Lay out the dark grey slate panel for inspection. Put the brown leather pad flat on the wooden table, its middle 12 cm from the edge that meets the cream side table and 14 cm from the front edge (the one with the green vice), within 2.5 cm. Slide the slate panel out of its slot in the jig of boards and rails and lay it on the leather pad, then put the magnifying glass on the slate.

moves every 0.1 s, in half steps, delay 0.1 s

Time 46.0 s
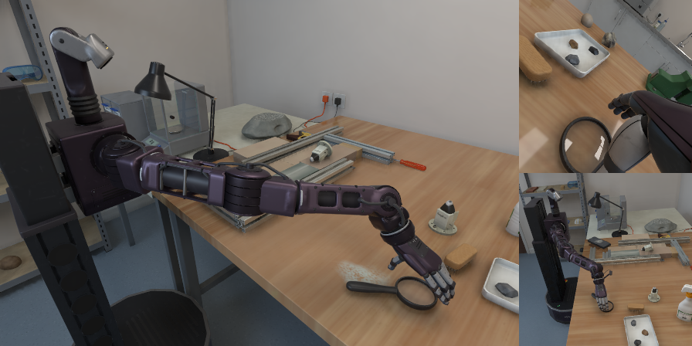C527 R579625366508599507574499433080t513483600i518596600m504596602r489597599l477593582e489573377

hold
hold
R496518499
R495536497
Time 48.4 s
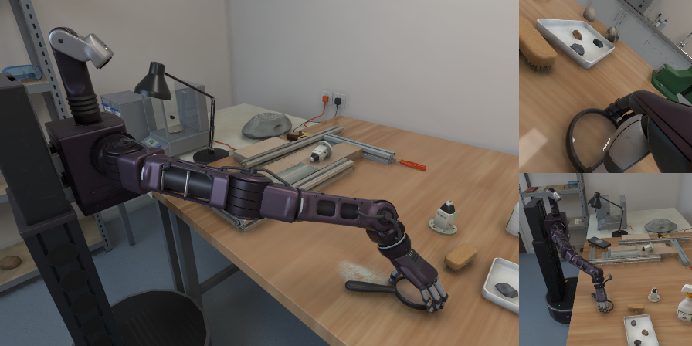C527 R579634366509599506574498433079t513492603i518584606m504583605r490578602l477579590e490577379

R496488501t501538500i500478501m500489500r500499500
R494468502t501542500i500472499m500483499r500494500l500495502
R492450507t501542500l500494502
R486438510r500495500
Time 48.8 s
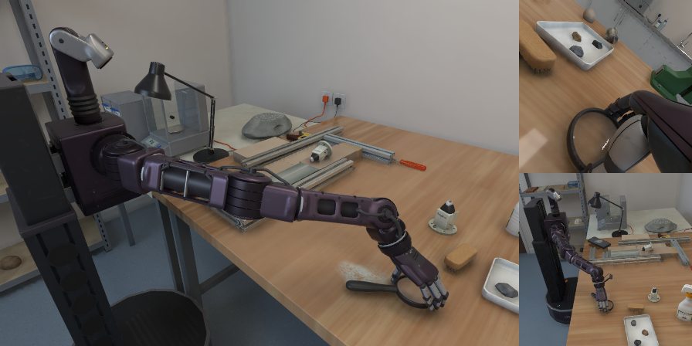C527 R578630367509599506574498433077t513493604i518583605m504583605r490577602l477577591e489575376

R483434513
R480430516t502545500i499476500r500496500
R482442516
R488468510
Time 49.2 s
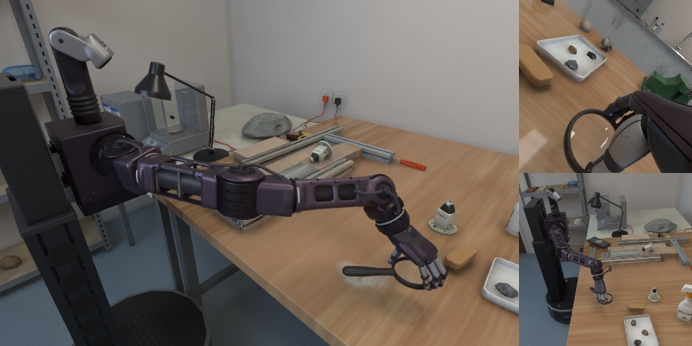C527 R576619369509599506574498433077t512492604i518581605m504582605r489576602l477573592e486571371

hold
hold
hold
hold
R467482530501494502500
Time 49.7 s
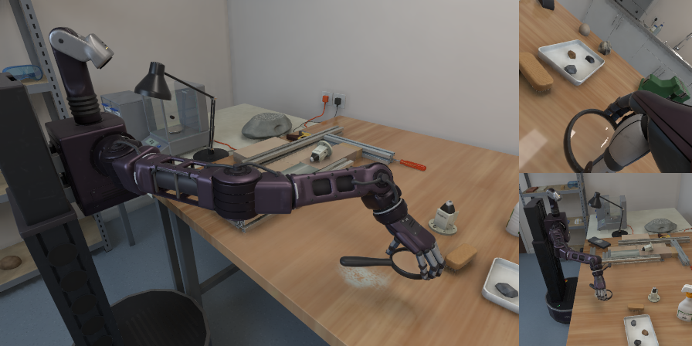C527 R575615370509599506574498433077t513492604i518582605m504582605r489575602l477573592e486570370

R436468560501486502500
R417468580500470500500t502543500r501496500
R416480585500456500500
R417492589501444502500
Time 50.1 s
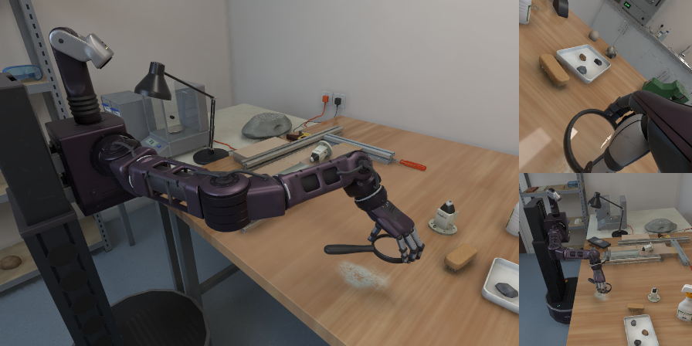C527 R565611380508599507581498441077t513492604i518582605m504582605r489575602l477573592e480571361

R416496591501438502500t501545500
R417498593501436502500
R417500593501434502500
R414500592501434504500
